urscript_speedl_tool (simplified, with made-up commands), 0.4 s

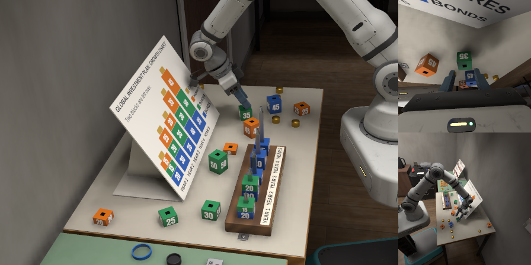R 70 799 1407, 50 87 6, -12 0 99, 46. Base. Camera 861, -5 54 84, 100 8 0

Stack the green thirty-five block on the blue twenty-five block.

speedl(in_tool([0.036, 0.000, 0.061, 0.00, 0.00, 0.00]), a=5)
rq_move(149)
set_base([0.000, 0.000, 0.000])
